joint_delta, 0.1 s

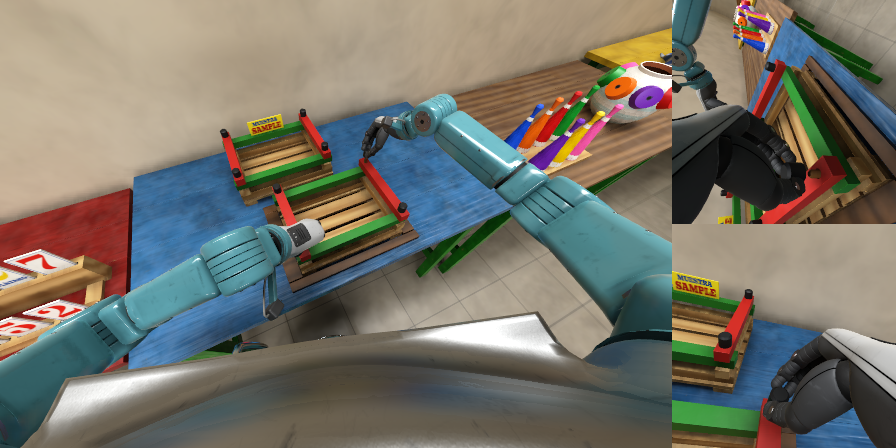R joints 57 32 -50 75 55 -52 40, 632 -167 165, 1 45 -89, 100 -2 0, 15, tips 15 31 124, 21 61 125, 4 62 125. L joints 34 26 -63 137 10 -90 6, 354 39 165, 39 20 -90, -48 88 -1, 16, tips 15 -31 124, 21 -63 125, 4 -61 126. Torso joints 367. Base. Camera 117 -9 609, 53 -7 -85, -13 -99 0

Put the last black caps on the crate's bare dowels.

R499500500500497501502485t500507498i500495498m500497499 L497503500499499505500485t501496499i500502499m500503498
